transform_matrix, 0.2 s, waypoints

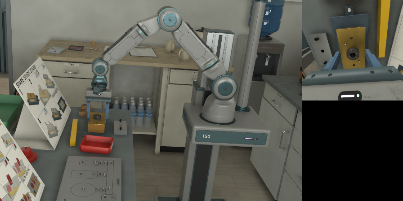R 76 -544 65, 0 -1 -100, 2 -100 1, 69. Base. Camera 1688 -458 734, -94 8 -34, 6 99 9
matrix: 1.000 0.017 0.001 0.076 0.017 -1.000 -0.008 -0.544 0.001 0.008 -1.000 0.065; gripper: 0.069
base: 0.000 0.000 0.000

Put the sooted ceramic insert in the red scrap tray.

matrix: 1.000 0.017 0.001 0.075 0.017 -1.000 -0.008 -0.545 0.001 0.008 -1.000 0.065; gripper: 0.029
